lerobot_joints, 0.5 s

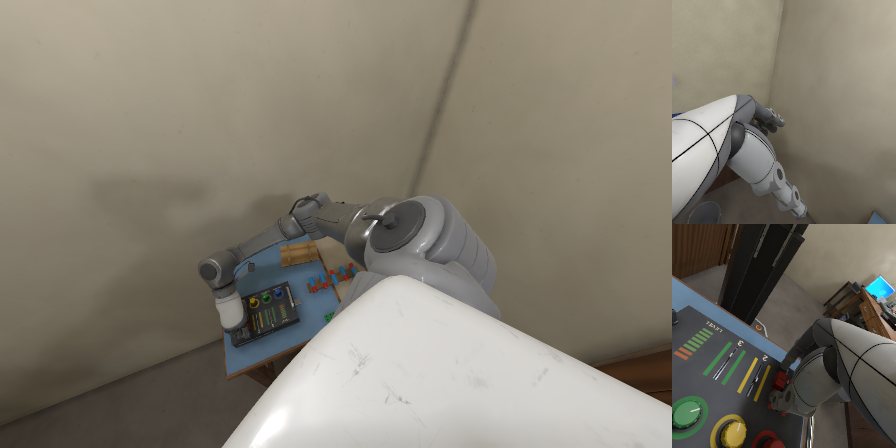R joints 45 35 -74 65 -78 73 64, 473 -120 59, 0 0 -100, -80 60 0, 21, tips 14 26 134, 16 78 136, 7 47 80, -11 44 72. L joints -21 79 95 122 -75 98 -105, 281 419 756, 50 -55 -67, -80 -60 -11, 104, tips 9 10 133, 25 -112 135, 6 -113 135, -11 -113 131. Torso joints 906. Base. Head -58 47. Camera 96 -65 822, 36 -57 -74, -84 -54 0
{"right_j1.pos": 45.4, "right_j2.pos": 34.6, "right_j3.pos": -73.6, "right_j4.pos": 65.2, "right_j5.pos": -77.8, "right_j6.pos": 73.5, "right_j7.pos": 63.9, "right_grip.pos": 20, "right_thumb_x.pos": 14.5, "right_thumb_y.pos": 25.6, "right_thumb_z.pos": 133.7, "right_index_x.pos": 16.4, "right_index_y.pos": 78.0, "right_index_z.pos": 136.0, "right_middle_x.pos": 6.8, "right_middle_y.pos": 47.0, "right_middle_z.pos": 80.3, "right_ring_x.pos": -10.7, "right_ring_y.pos": 43.6, "right_ring_z.pos": 71.5, "left_j1.pos": -20.8, "left_j2.pos": 78.9, "left_j3.pos": 95.0, "left_j4.pos": 121.7, "left_j5.pos": -74.6, "left_j6.pos": 98.1, "left_j7.pos": -105.2, "left_grip.pos": 100, "left_thumb_x.pos": 8.8, "left_thumb_y.pos": 9.9, "left_thumb_z.pos": 133.1, "left_index_x.pos": 24.9, "left_index_y.pos": -112.4, "left_index_z.pos": 134.8, "left_middle_x.pos": 6.5, "left_middle_y.pos": -112.5, "left_middle_z.pos": 135.3, "left_ring_x.pos": -11.3, "left_ring_y.pos": -113.1, "left_ring_z.pos": 131.3, "t1.pos": 906.0, "forward.pos": 0.0, "left.pos": 0.0, "turn_left.pos": 0.0, "pan.pos": -57.5, "tilt.pos": 47.4}

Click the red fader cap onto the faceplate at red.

{"right_j1.pos": 45.4, "right_j2.pos": 34.7, "right_j3.pos": -73.6, "right_j4.pos": 65.5, "right_j5.pos": -77.9, "right_j6.pos": 73.4, "right_j7.pos": 64.1, "right_grip.pos": 15, "right_thumb_x.pos": 15.5, "right_thumb_y.pos": 28.6, "right_thumb_z.pos": 134.7, "right_index_x.pos": 16.4, "right_index_y.pos": 72.7, "right_index_z.pos": 136.0, "right_middle_x.pos": 6.7, "right_middle_y.pos": 46.7, "right_middle_z.pos": 79.9, "right_ring_x.pos": -10.7, "right_ring_y.pos": 43.7, "right_ring_z.pos": 71.8, "left_j1.pos": -20.8, "left_j2.pos": 78.9, "left_j3.pos": 95.0, "left_j4.pos": 121.7, "left_j5.pos": -74.6, "left_j6.pos": 98.1, "left_j7.pos": -105.2, "left_grip.pos": 100, "left_thumb_x.pos": 8.8, "left_thumb_y.pos": 9.9, "left_thumb_z.pos": 133.1, "left_index_x.pos": 24.9, "left_index_y.pos": -112.5, "left_index_z.pos": 134.8, "left_middle_x.pos": 6.5, "left_middle_y.pos": -112.5, "left_middle_z.pos": 135.3, "left_ring_x.pos": -11.3, "left_ring_y.pos": -113.1, "left_ring_z.pos": 131.3, "t1.pos": 906.0, "forward.pos": -0.1, "left.pos": -0.1, "turn_left.pos": 0.0, "pan.pos": -57.5, "tilt.pos": 47.4}
